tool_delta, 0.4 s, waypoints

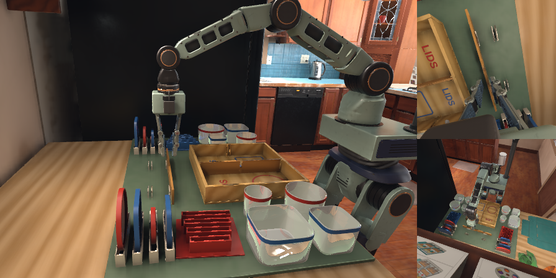R -114 311 809, 0 100 0, -98 0 -19, 22. Base. Camera 408, 1 32 95, 100 -4 0

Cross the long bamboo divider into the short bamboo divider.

R498501545499500500500
